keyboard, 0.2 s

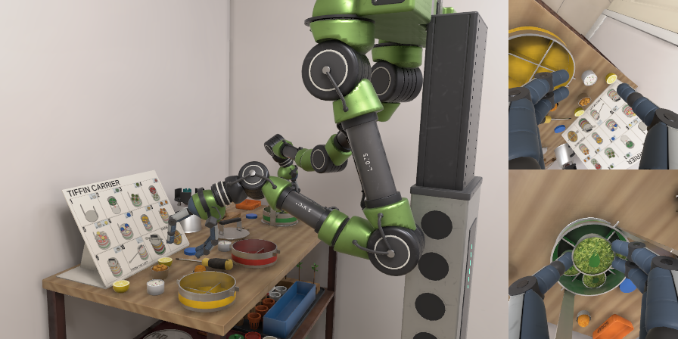R 137 413 1843, -9 99 -12, -93 -13 -34, 43, tips 0 -31 145, 12 30 146, -12 29 146. L -161 350 1043, -48 87 13, -87 -44 -22, 59, tips 0 39 145, 12 -38 147, -12 -38 146. Base. Camera 1342, 0 15 99, 100 -2 0

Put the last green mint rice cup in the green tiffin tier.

R> d1 f20 x15
